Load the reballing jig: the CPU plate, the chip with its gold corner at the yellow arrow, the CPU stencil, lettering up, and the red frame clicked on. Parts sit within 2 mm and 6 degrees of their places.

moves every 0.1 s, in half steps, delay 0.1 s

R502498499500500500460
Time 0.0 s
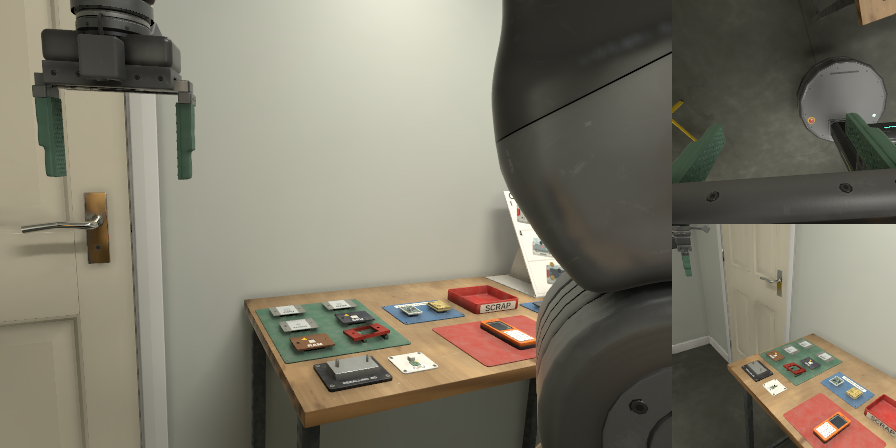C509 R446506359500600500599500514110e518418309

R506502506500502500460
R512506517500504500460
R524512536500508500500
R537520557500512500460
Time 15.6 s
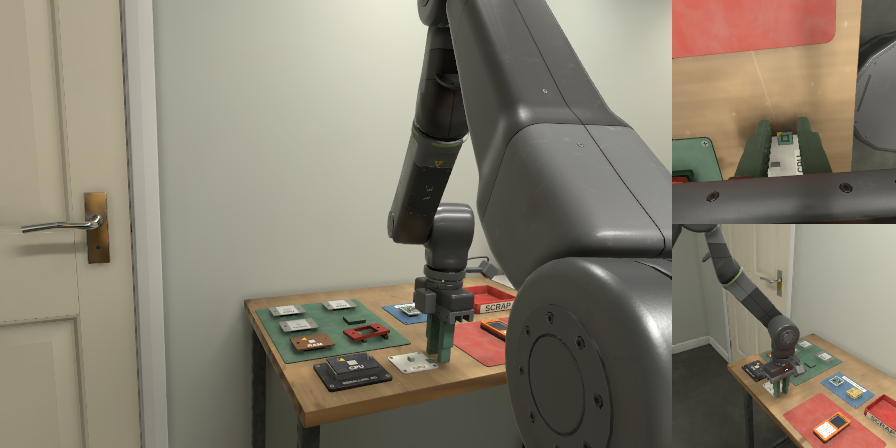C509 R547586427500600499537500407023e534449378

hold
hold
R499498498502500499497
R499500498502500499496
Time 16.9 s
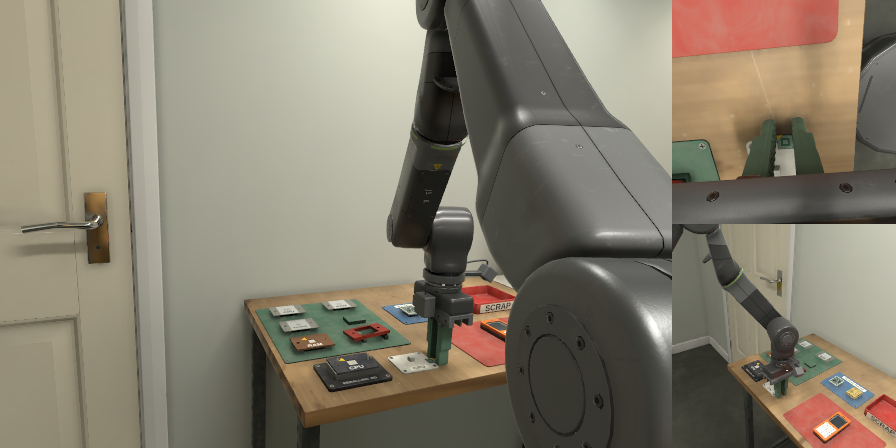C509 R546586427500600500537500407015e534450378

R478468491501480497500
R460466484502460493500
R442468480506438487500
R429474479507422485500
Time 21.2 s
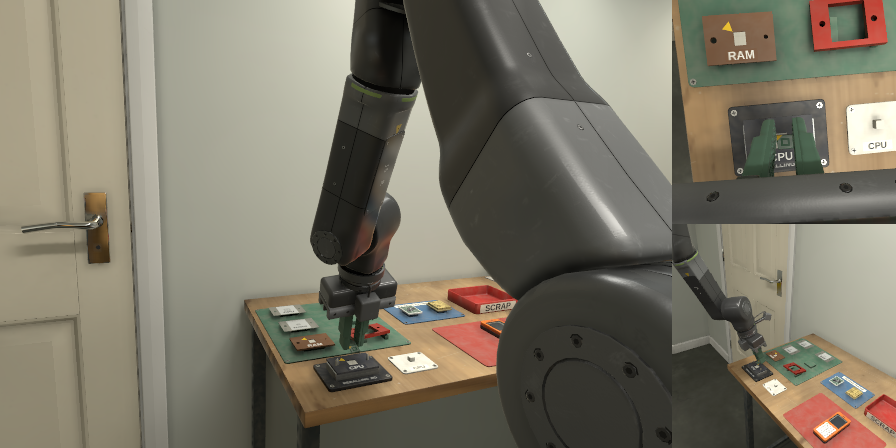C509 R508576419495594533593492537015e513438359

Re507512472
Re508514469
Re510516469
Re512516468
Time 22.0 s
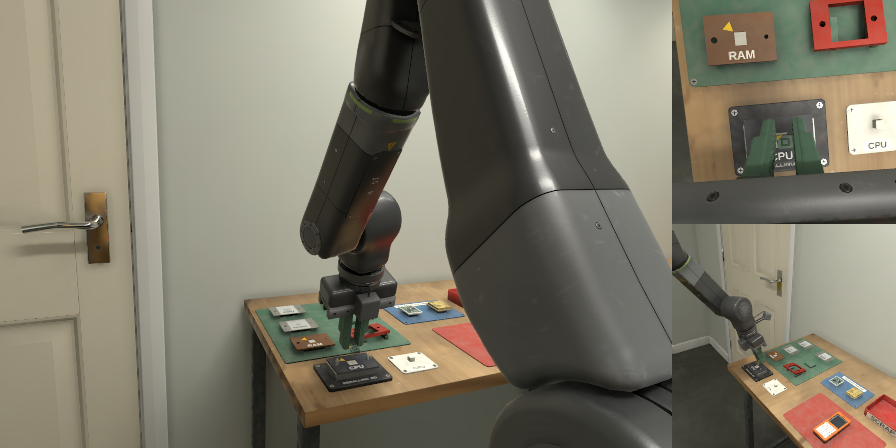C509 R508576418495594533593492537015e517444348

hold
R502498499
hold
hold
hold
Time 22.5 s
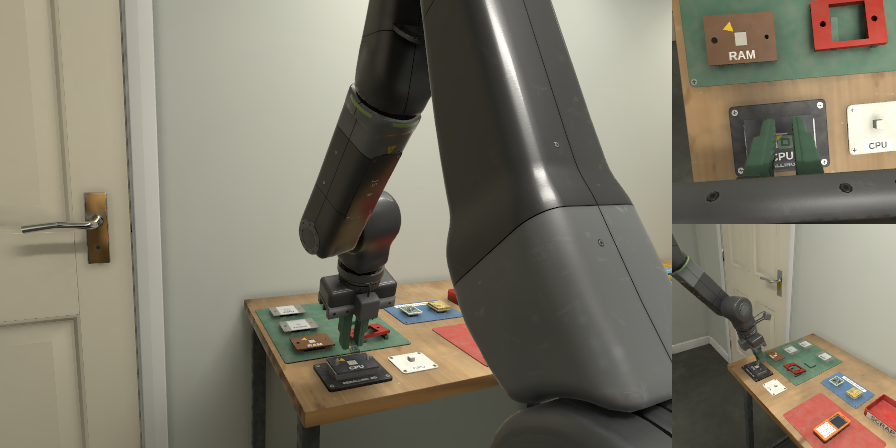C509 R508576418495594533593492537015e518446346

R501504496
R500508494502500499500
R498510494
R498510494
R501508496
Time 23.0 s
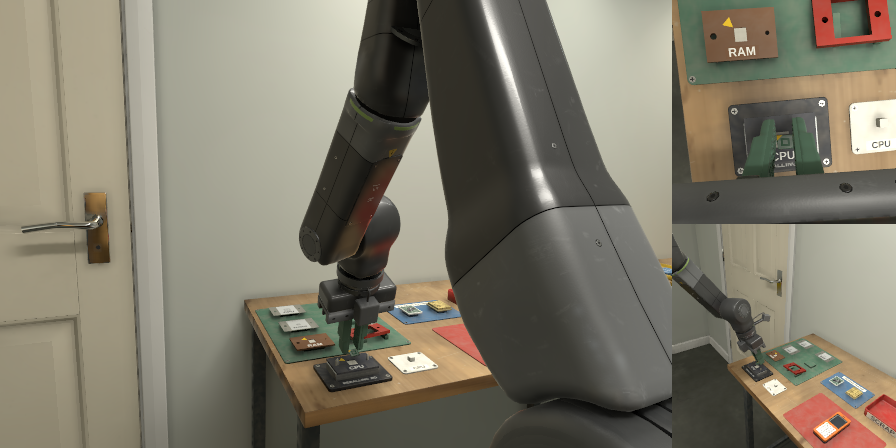C509 R508577418496594534593491537015e517446347

hold
hold
hold
R500500500503500501500
R500502500
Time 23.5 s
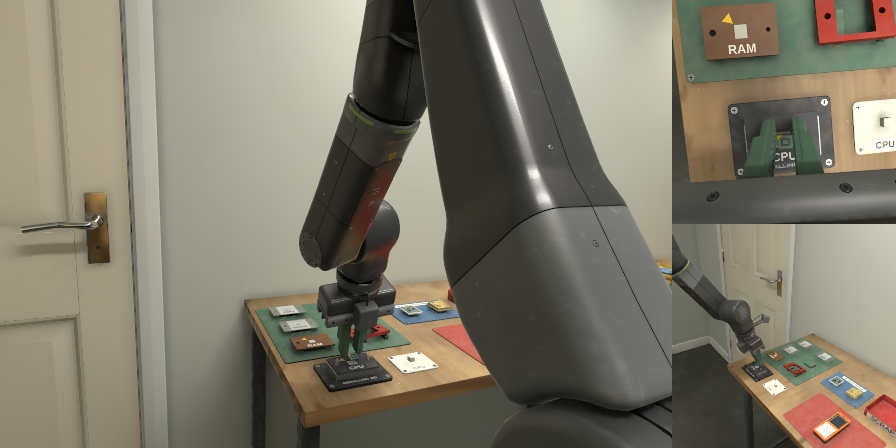C509 R507579417496594534593491537015e517447348

R499506498503500501500
R500508500
R502506499
R502504499
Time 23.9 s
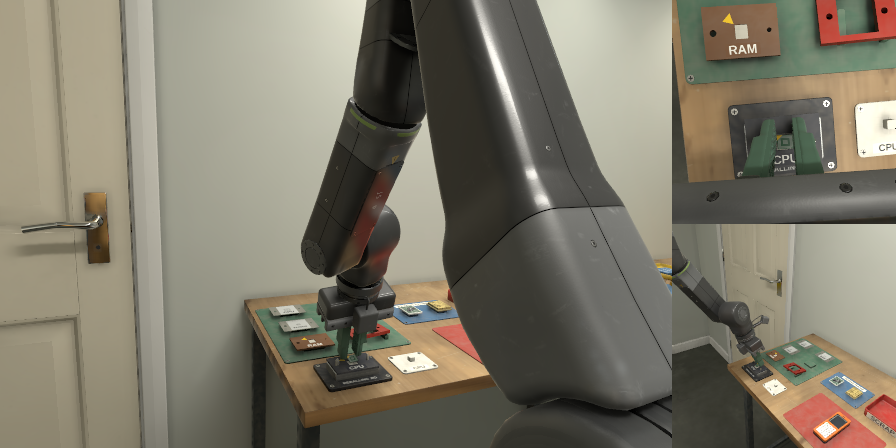C509 R507580418495593535593491537015e516447349

R501502497
hold
R501500496
R500500494
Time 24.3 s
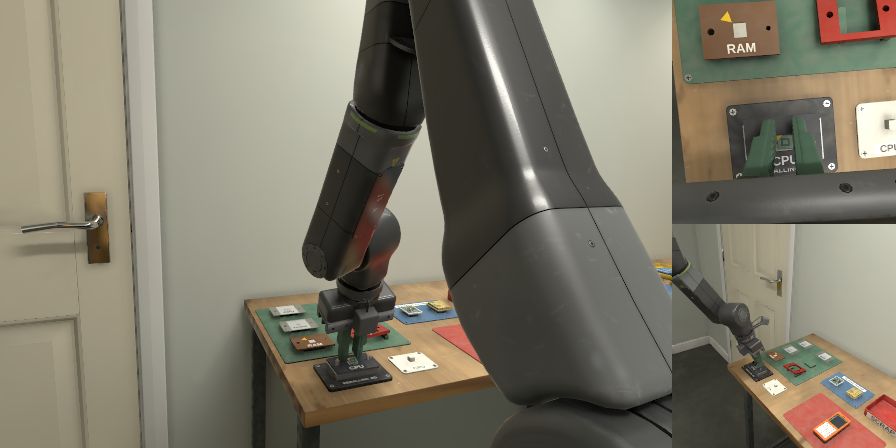C509 R507580418495593535593491537015e516448349

R498500494
R498500494
hold
hold
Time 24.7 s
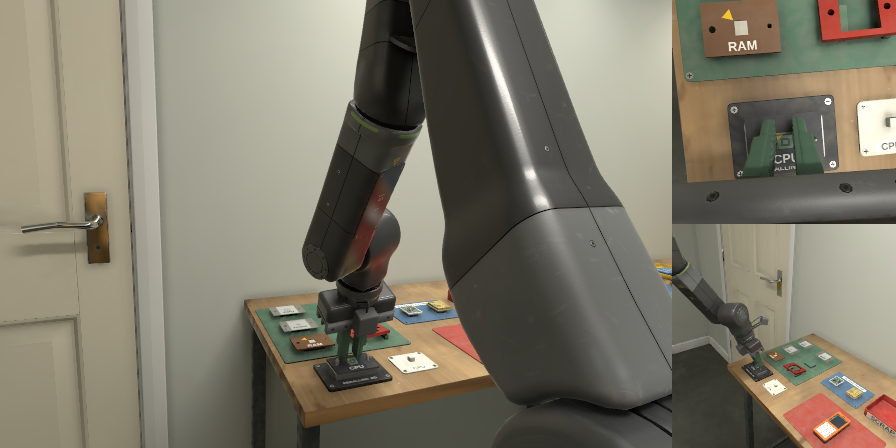C509 R507580417495593535593491537015e516447349

R499500498500500500506
hold
hold
hold
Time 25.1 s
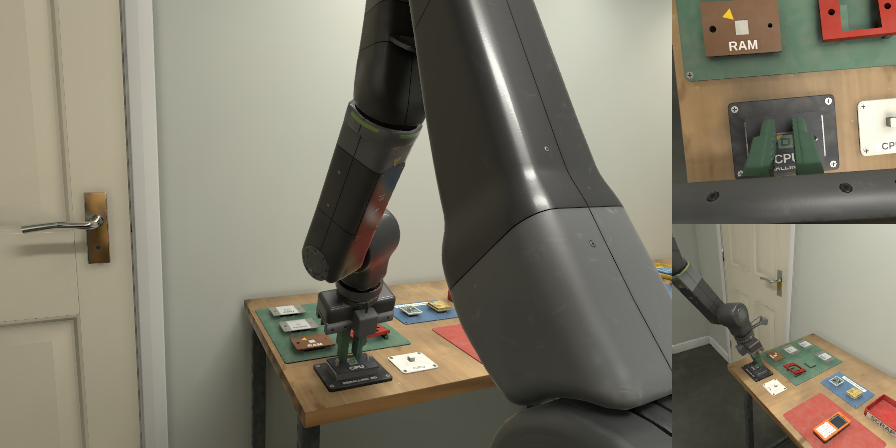C509 R507580417495593535593491537016e516447349

R499500498
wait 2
R499488498
R498476501500498500500
R493468511497488499500
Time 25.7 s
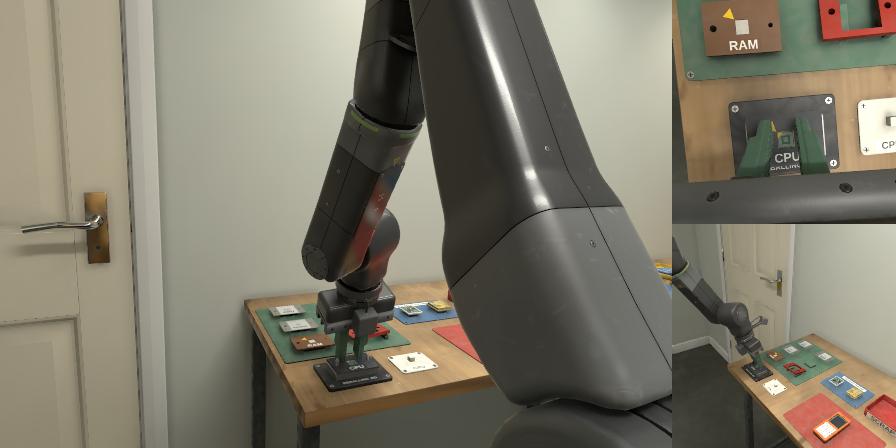C509 R507580417495593535593491537021e516447348

R484468527495476498537
R468474554490462497500
R458484572488448496500
R453492583487438494500
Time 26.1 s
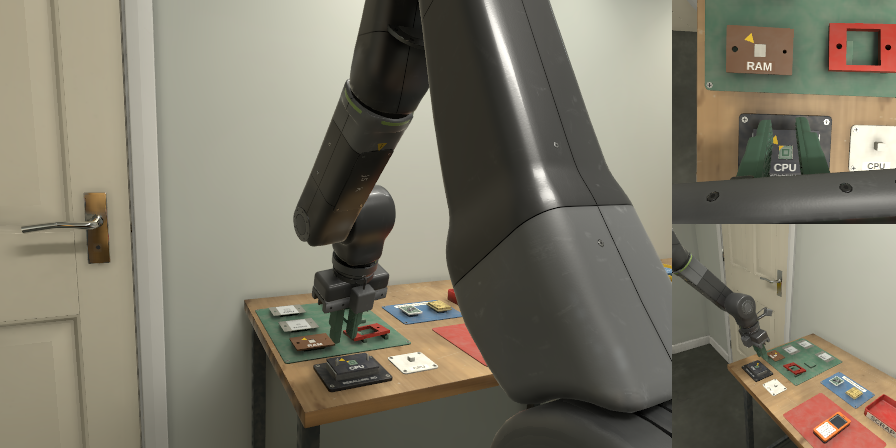C509 R503573423491595531585492552021e517446347

R451498583487434492500
R452502585488434490500
R454504585490434489500
R456504586492436490500
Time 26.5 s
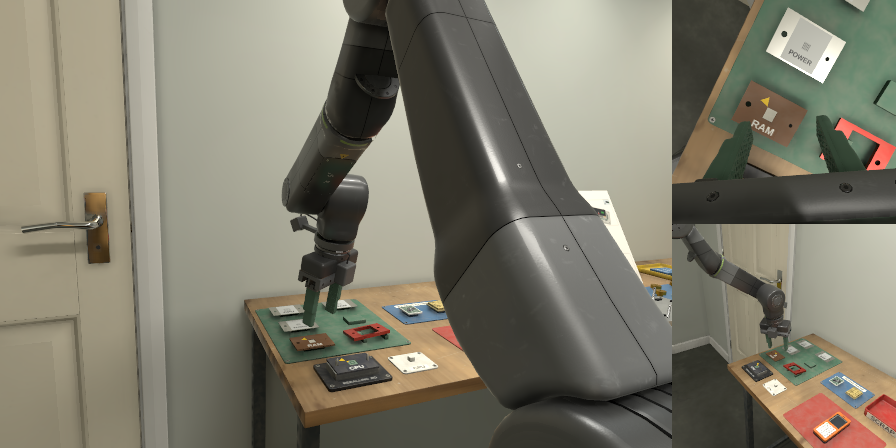C509 R493573441486598515552495585058e513457362

R456506586493436488500
R457510588497434486500
R456512586497436486500
R463512579500440487500
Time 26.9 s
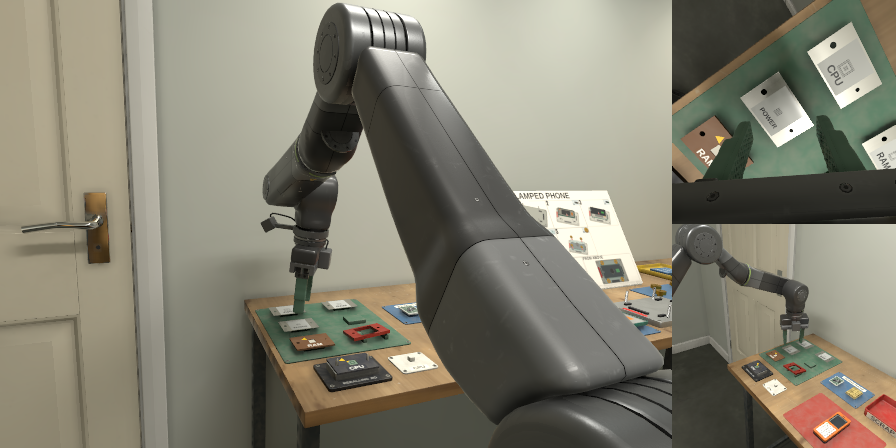C509 R483575460491600503505498600058e506474377

R469514567500446489500
R478512546501462491500
R489510527502476495500
R496504512
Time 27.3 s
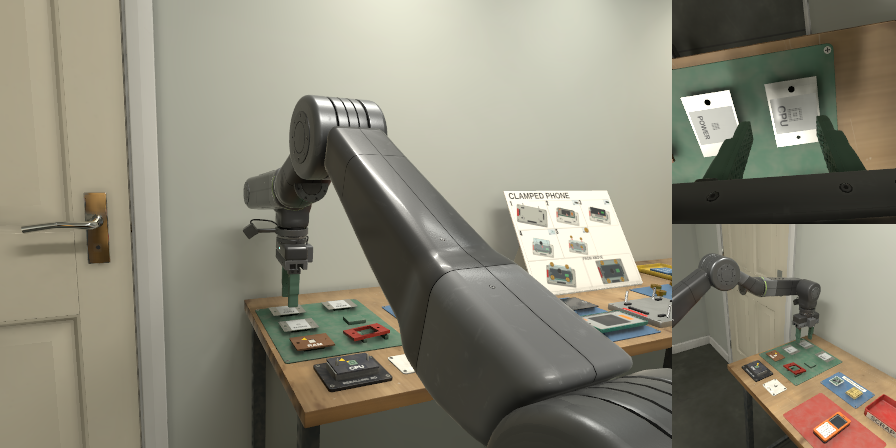C509 R476579474499600499467500594058e499495388

hold
hold
hold
R501504497
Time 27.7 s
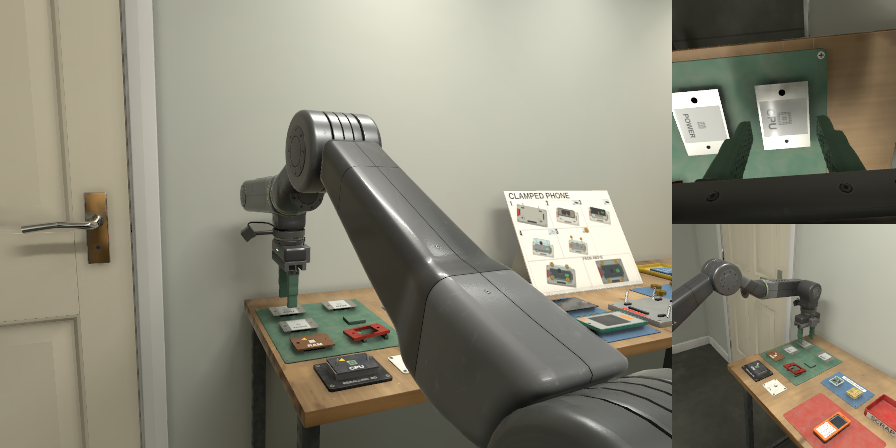C509 R475579476500600500463500593058e498497389

R499512498
R499518498
R502518499
R502514499
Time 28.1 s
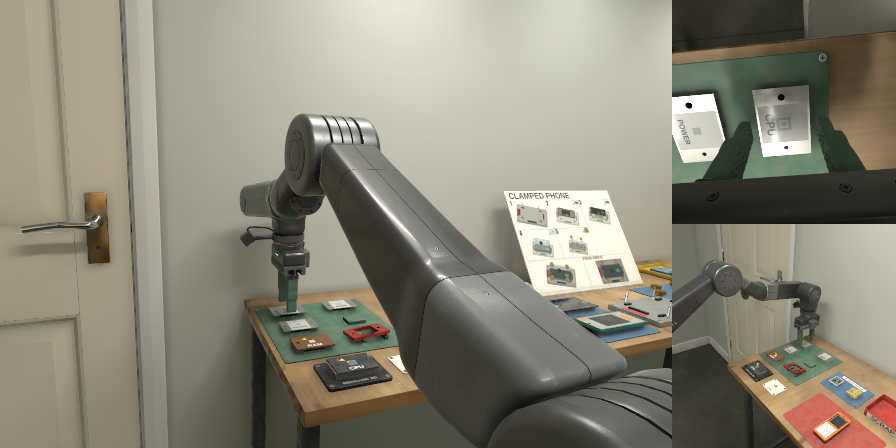C509 R475582476500600500463500593058e498499389

R502510499
R501504497
hold
hold
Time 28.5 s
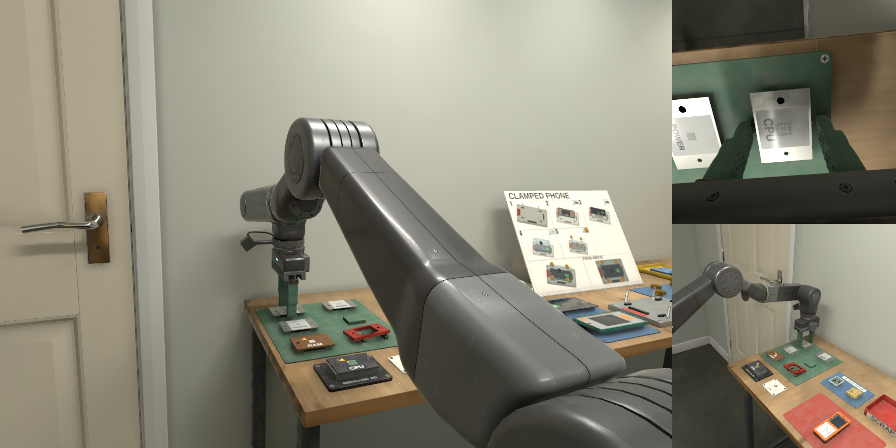C509 R475584476500600500463500593058e498500390

R502498499500500500490
hold
hold
R501498497
hold
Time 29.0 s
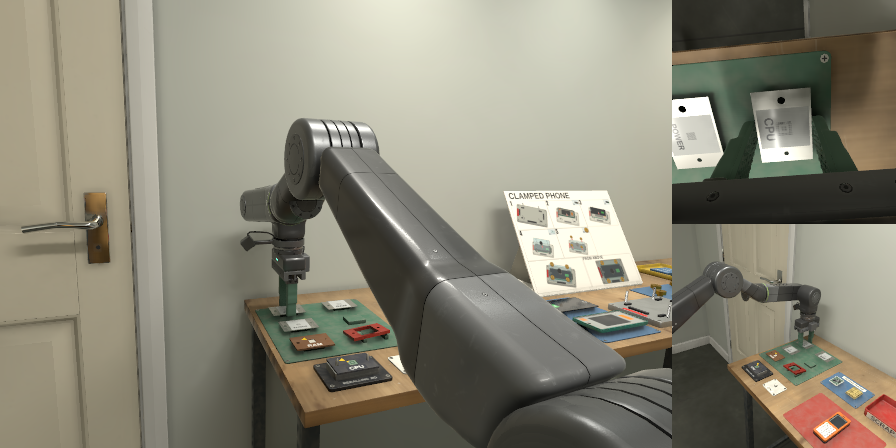C509 R475584476500600500463500593049e497500390

hold
R502486495
R507474489
R519466465
R533466439
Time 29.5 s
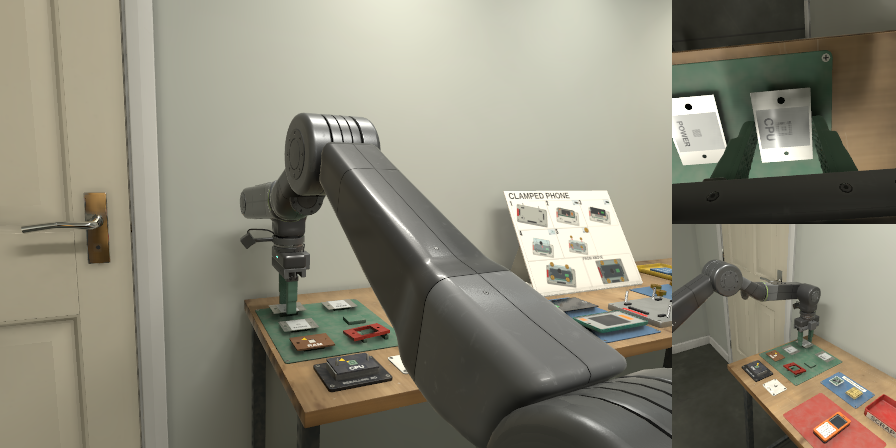C509 R475583476500600500463500593050e498497389

R547470417
R553478405
R555486399
R555490399
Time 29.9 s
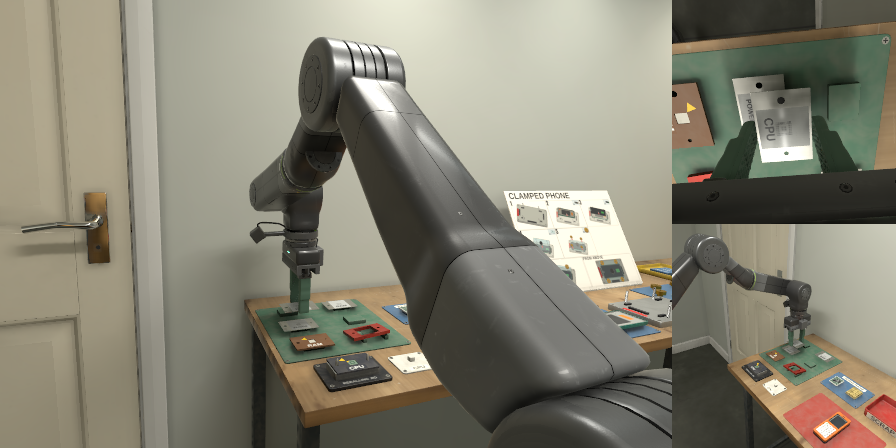C509 R484576459500600501463499593050e504476378

R555494399
R555496399
R555498399
R553502400
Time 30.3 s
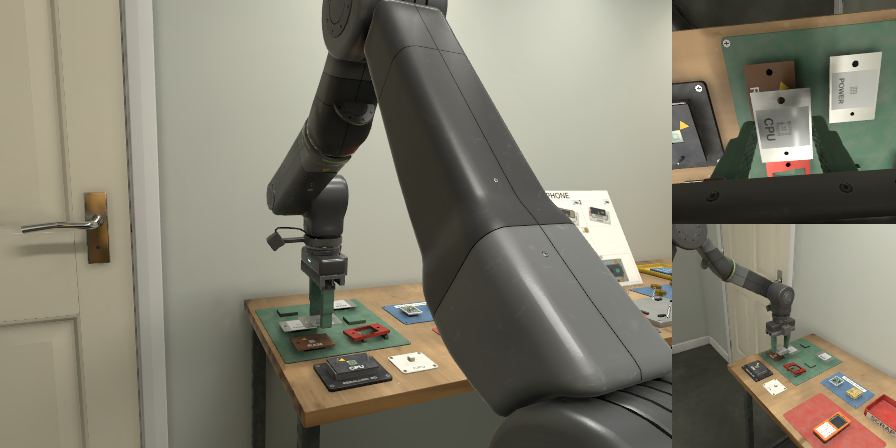C509 R494575441500600501463499593050e510460365

R550506408
R543508419
R532510442
R519510465
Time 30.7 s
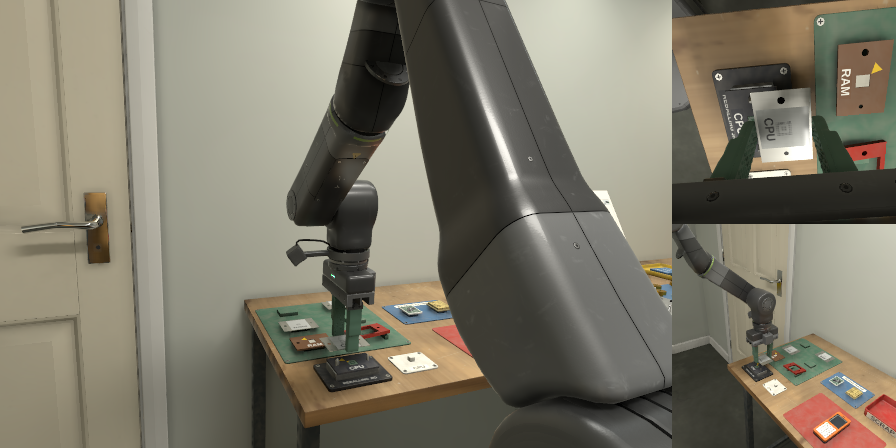C509 R505576421500600501463499593050e516451355

R510508486
hold
hold
R499498498
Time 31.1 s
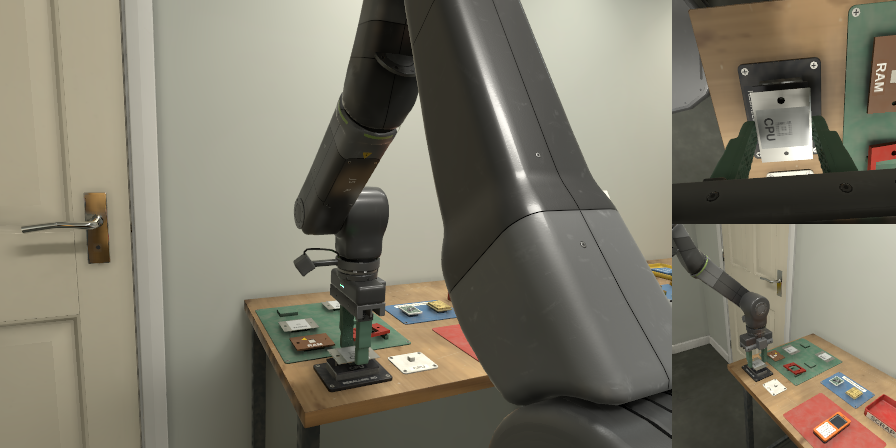C509 R509578414500600500463500593050e517450353

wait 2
R501500497
R501504497
R499508498
R499510498
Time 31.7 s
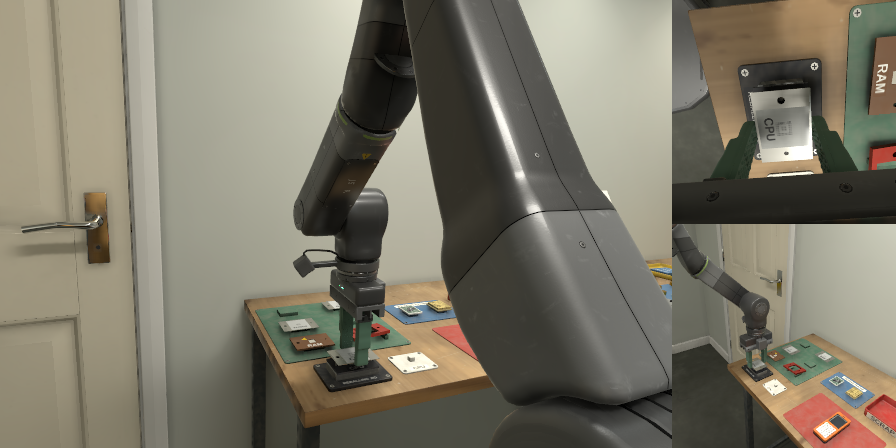C509 R509579414500600500463500593050e517450354

R501512497
R501510497
R502506499
R502502499
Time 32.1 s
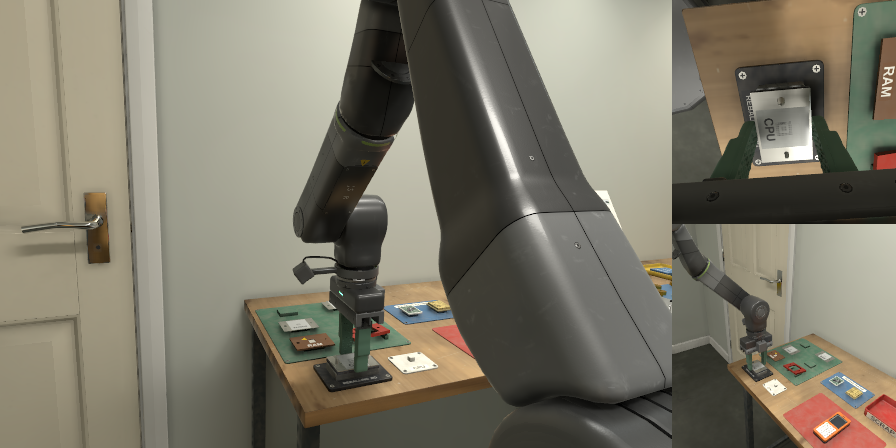C509 R508582414500600500463500593050e516451355

R501502497
hold
hold
R501502497500500500509
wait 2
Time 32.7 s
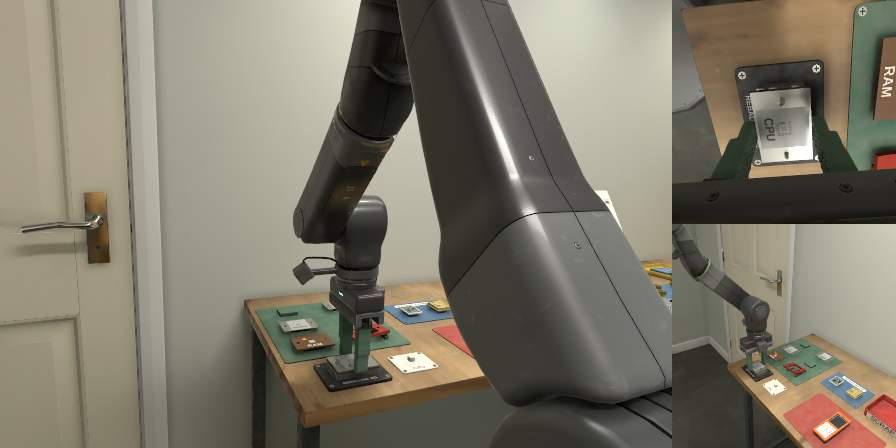C509 R509582414500600500463500593050e516452356

hold
hold
hold
R500486500
R501474504
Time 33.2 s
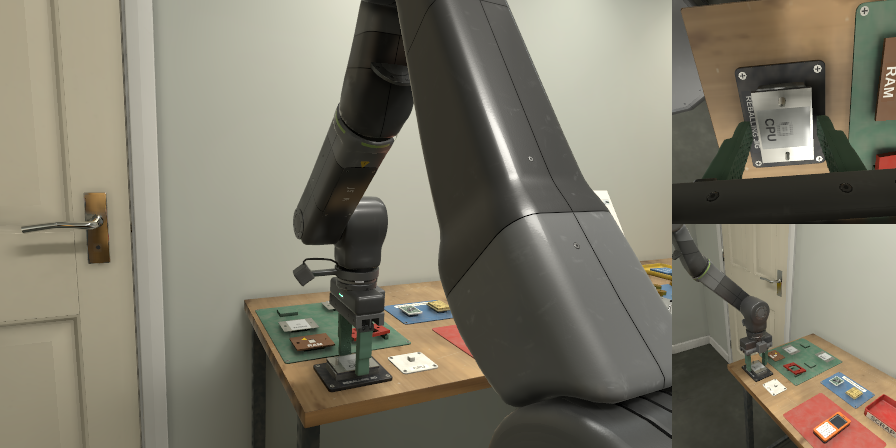C509 R509582414500600500463500593059e516452356

R506468521499500498500
R512468545496500495505
R515476571495500493500
R518484587495500493500
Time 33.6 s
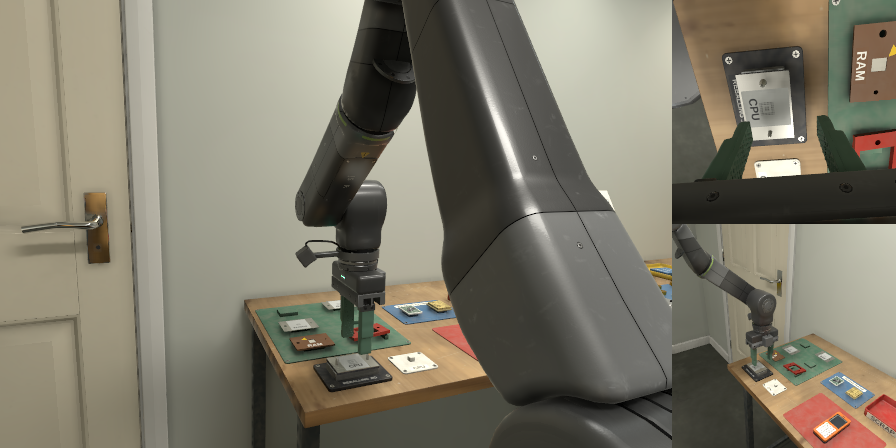C509 R510576419502600499463502593059e517451356

R520494593495500491500
R520500593495500491500
R517506583495500491500
R516510569495500493500
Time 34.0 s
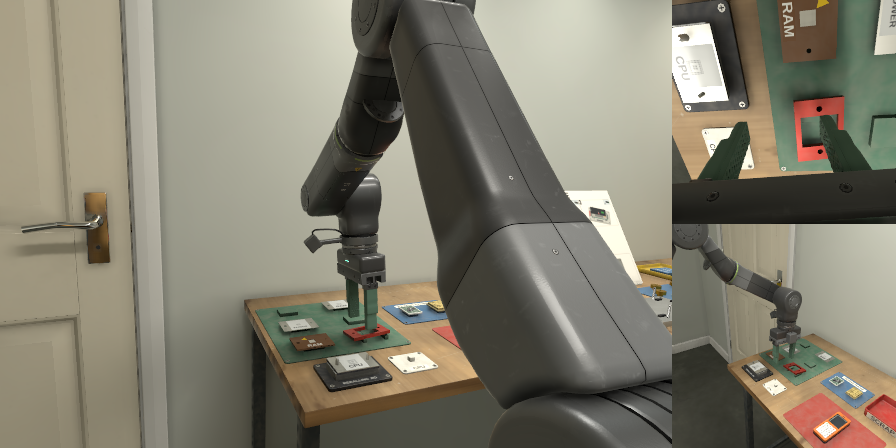C509 R514575441508599494463509593064e517461368

R512512545497500492500
R506512523498500494500
R501506508
hold
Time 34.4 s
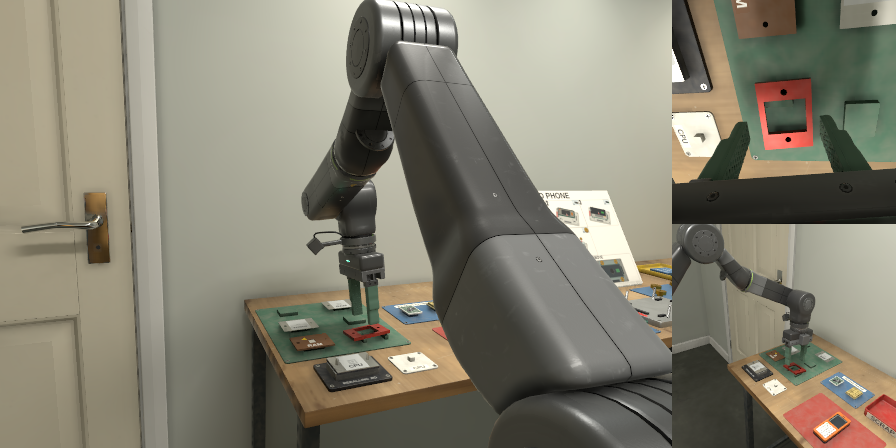C509 R516577450513599491464513592064e516469377

hold
hold
R503512497
R503526497
R505528496
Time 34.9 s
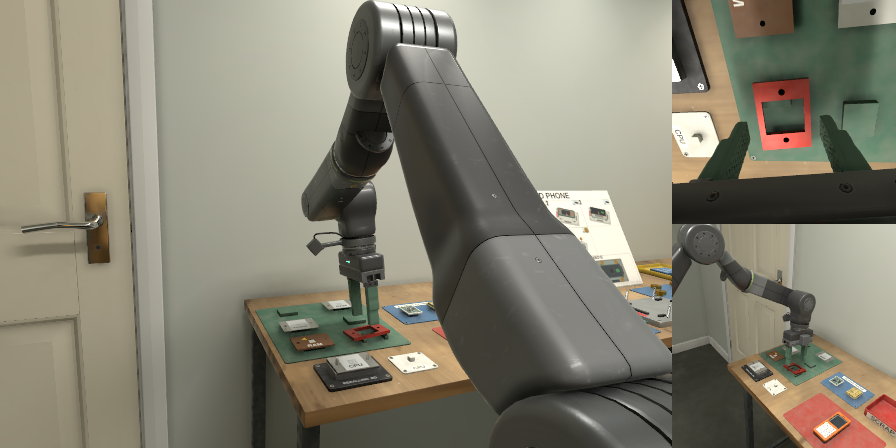C509 R516578450513599491464513592064e516470377

R502522495
R503514497
R501508497
R501504497
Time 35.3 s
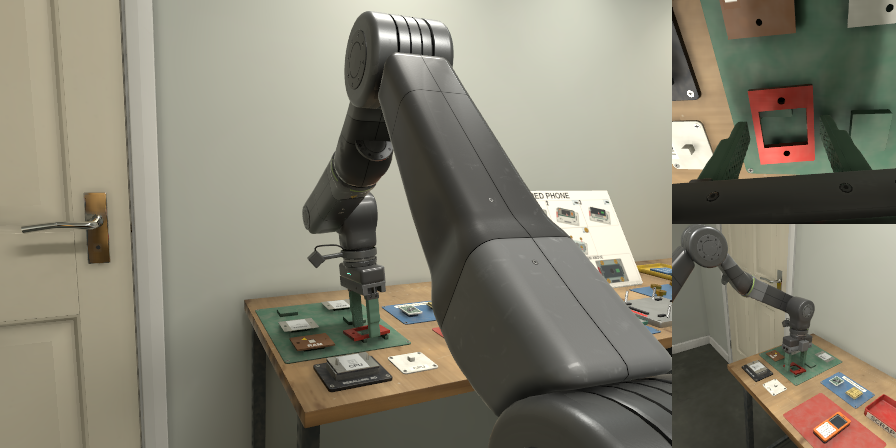C509 R517584449513599491464513592064e515472379

hold
hold
R502498499500500500482
hold
hold
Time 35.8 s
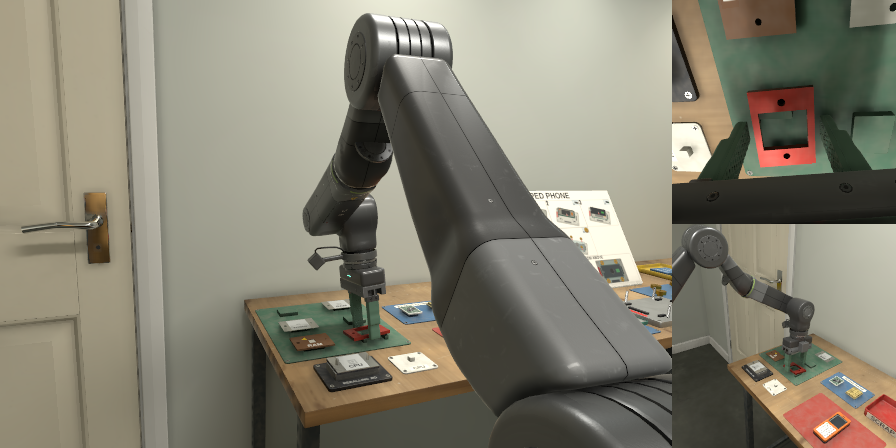C509 R517584449513599491464513592064e515473379

hold
hold
hold
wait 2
R499486498500500500490
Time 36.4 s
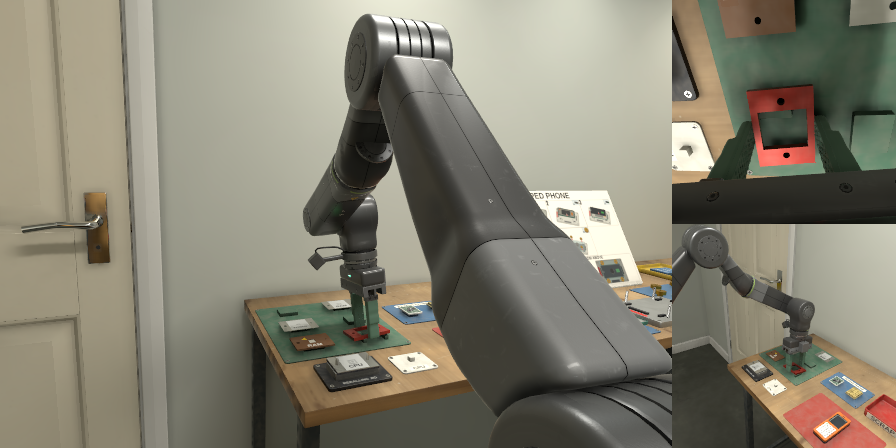C509 R517584450513599491464513592053e515473379

R500474494
R496464476503500503500
R490464455504500505500
R485468429505500507500
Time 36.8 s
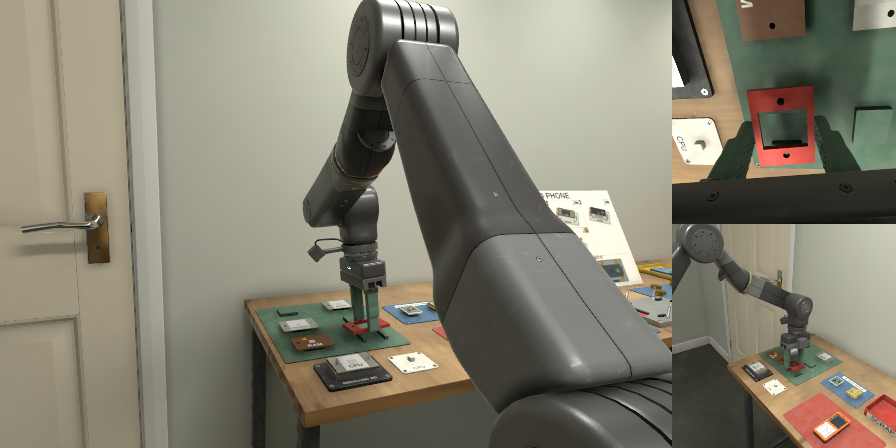C509 R516579446512599493464511592053e516469376

R482478413505500509500
R481486405505500509500
R479492406505500509500
R482500413505500509500
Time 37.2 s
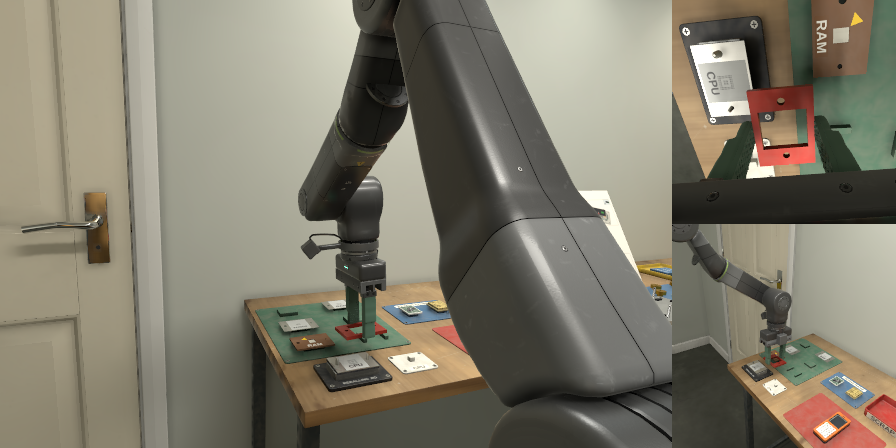C509 R512575428506600497463505593053e517456363

R484506427505500509500
R489512451
R494512472501500504500
hold
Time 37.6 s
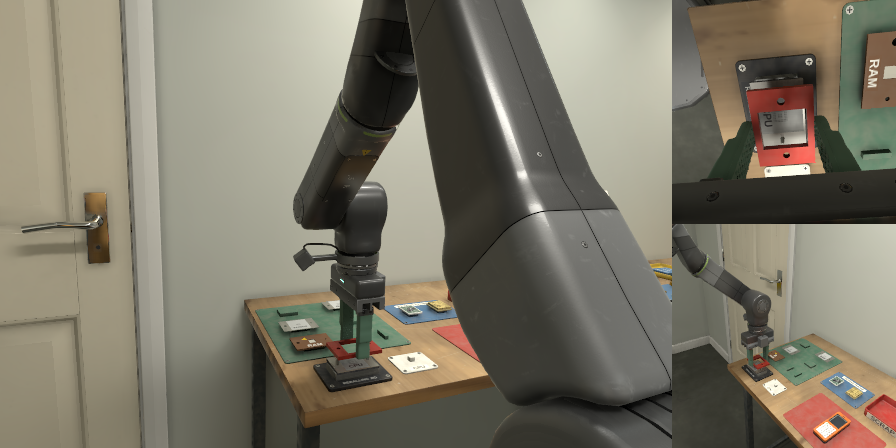C509 R509577415501600500463500593053e517450353

R501500497501500502500
hold
hold
R501502497
R501506497
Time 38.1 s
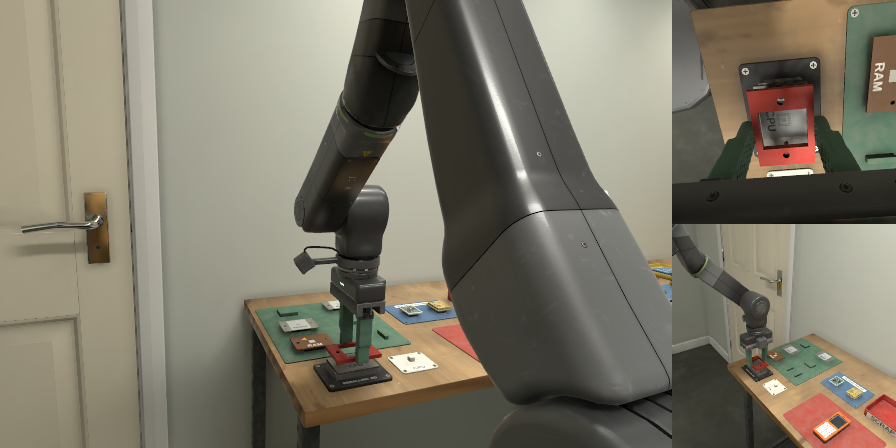C509 R509578414500600500463500593053e517450353

R501510497
R499510498
R499510498
R502508499
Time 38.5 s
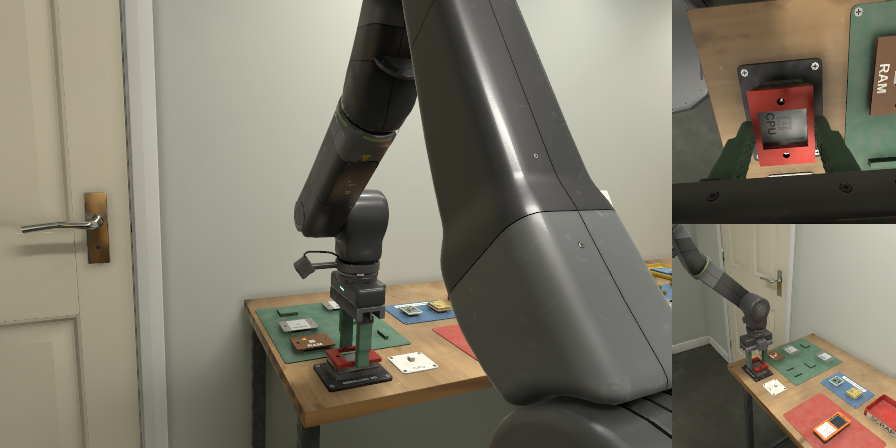C509 R509579414500600500463500593053e516451354

R502506499
R501504497
R501504497
R501504497
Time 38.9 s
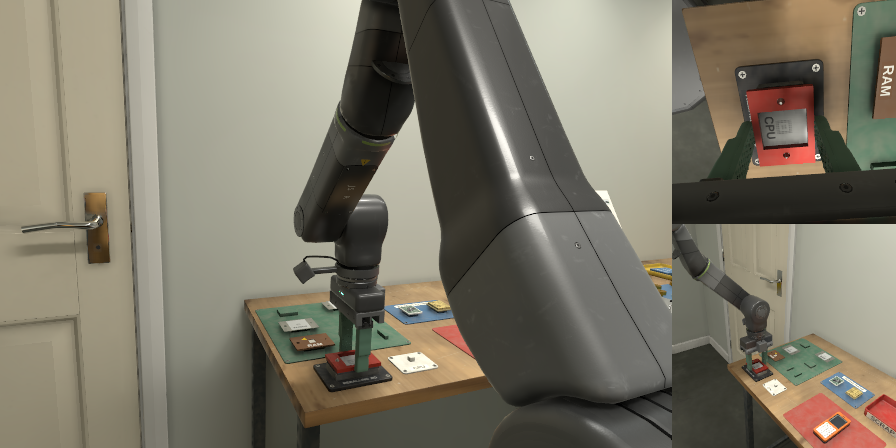C509 R509581414500600500463500593053e516451355

R501506497
hold
hold
R501502497
R501498497
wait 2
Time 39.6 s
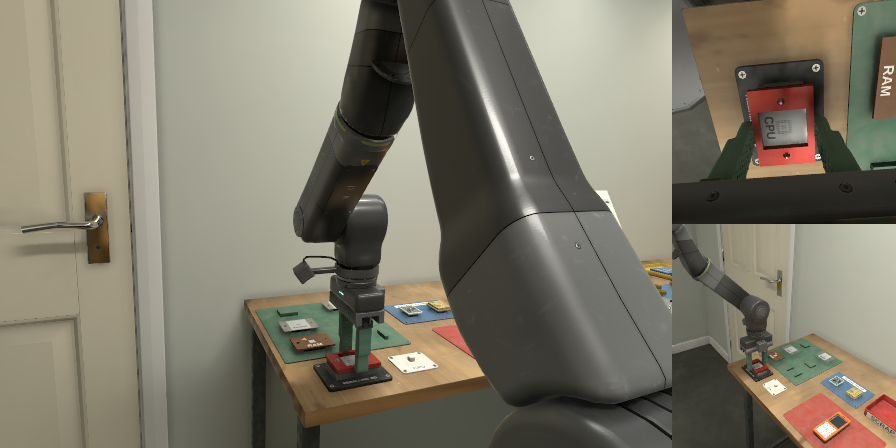C509 R509581414500600500463500593053e516451355

R501496497500500500510
hold
hold
hold
R500496500
